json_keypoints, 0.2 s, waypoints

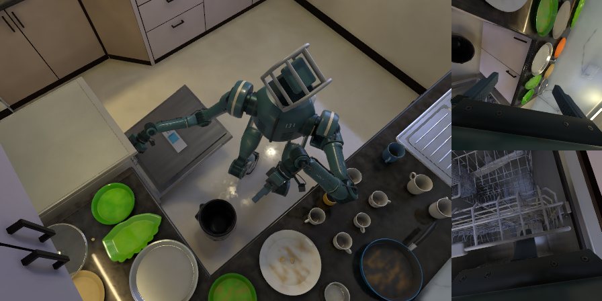R 451 -719 652, 76 -42 -50, 48 88 0, 0. L 496 60 1071, 68 -37 -64, 61 -21 77, 110. Base. Camera 851 72 2158, -39 -18 -90, -41 91 0
{"right": {"points": [359.3, -669.5, 711.9, 446.1, -728.2, 652.4, 455.7, -710.6, 652.5]}, "left": {"points": [414.5, 104.3, 1147.2, 535.1, 46.2, 1120.6, 456.1, 73.4, 1021.0]}, "base": [0.0, 0.0, 0.000]}

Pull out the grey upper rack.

{"right": {"points": [314.0, -646.4, 709.8, 397.5, -702.4, 643.5, 407.1, -684.7, 643.6]}, "left": {"points": [414.6, 103.6, 1147.5, 535.2, 45.5, 1120.9, 456.2, 72.8, 1021.3]}, "base": [-0.2, 0.0, 0.000]}
